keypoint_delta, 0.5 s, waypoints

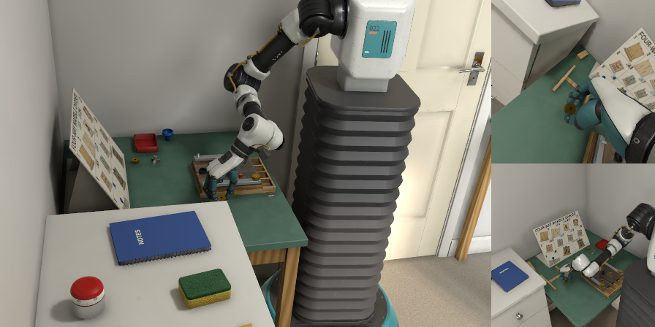R -18 882 1369, 0 100 0, -92 0 -39, 19, tips 15 28 125, 24 62 126, 6 63 125, -10 42 60, -22 40 54. Base. Camera 978, 3 49 87, 100 -6 0

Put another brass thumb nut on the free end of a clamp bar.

R501500498485500498512500509t502509498i499494499m500499501r501499501l501500501 B505511415
